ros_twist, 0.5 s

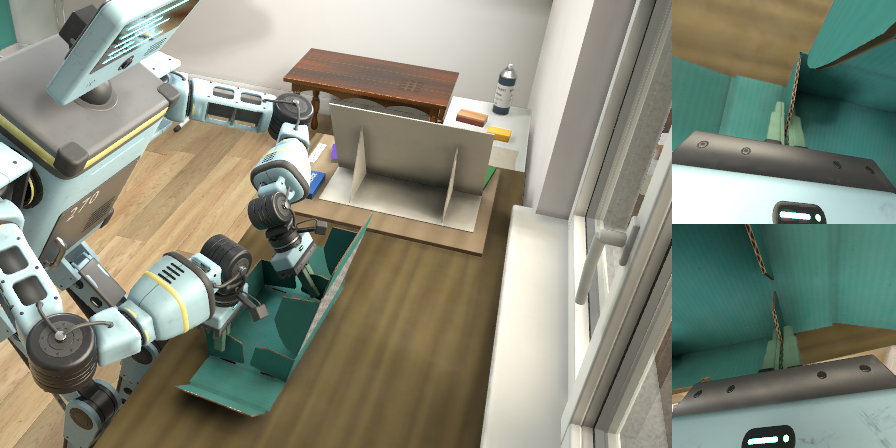R 458 -123 54, -7 0 -100, 0 -100 0, 2. L 554 122 34, 53 0 -85, 0 -100 0, 2. Base. Camera 951 -975 1002, -26 79 -56, 93 35 7

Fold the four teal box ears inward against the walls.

right_twist: {linear: {x: -0.006, y: 0.000, z: -0.001}, angular: {x: 0.00, y: 0.04, z: 0.00}}
right_gripper: {position: 0.036}
left_twist: {linear: {x: -0.017, y: 0.000, z: -0.019}, angular: {x: 0.00, y: -0.29, z: 0.01}}
left_gripper: {position: 0.000}
cmd_vel: {linear: {x: 0.000, y: 0.000}, angular: {z: 0.000}}
